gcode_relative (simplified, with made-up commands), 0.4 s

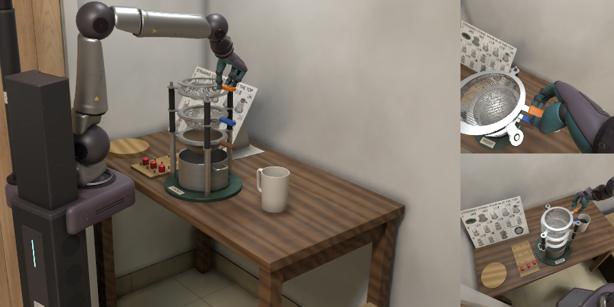R 500 -144 385, -1 30 -95, 96 -25 -9, 16, tips 15 30 124, 23 61 125, 7 62 125, -10 43 56, -22 42 51. Base. Camera -1103 -1334 937, 75 55 -36, 59 -81 1

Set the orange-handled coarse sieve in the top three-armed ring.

G91 G1 X1.3 Y0.3 Z-7.3 A2.0 B-2.8 C-0.6 S1.4
